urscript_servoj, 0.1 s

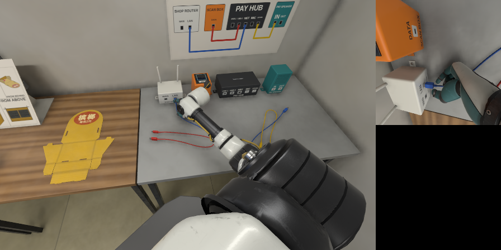R joints 9 30 89 29 -62 164, 545 -438 36, 94 16 -32, -27 -24 -93, 8, tips 15 30 125, 15 63 125, 6 43 74, -10 40 66, -22 39 59. Torso joints 387. Base. Head -43 52. Camera 54 -56 662, 44 -42 -79, -68 -74 1
servoj([0.1594, 0.5235, 1.5576, 0.5042, -1.0802, 2.8565])
rq_move(234)
set_thumb([0.015, 0.030, 0.125])
set_index([0.015, 0.063, 0.125])
set_middle([0.006, 0.043, 0.074])
set_ring([-0.010, 0.040, 0.066])
set_little([-0.022, 0.039, 0.059])
set_torso([0.387])
set_base([0.000, 0.000, 0.0000])
set_head([-0.7446, 0.9008])

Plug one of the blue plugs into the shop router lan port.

servoj([0.1999, 0.4469, 1.5487, 0.2941, -1.1766, 2.8198])
set_index([0.015, 0.064, 0.125])
set_middle([0.006, 0.044, 0.074])
set_base([0.000, 0.000, 0.0003])
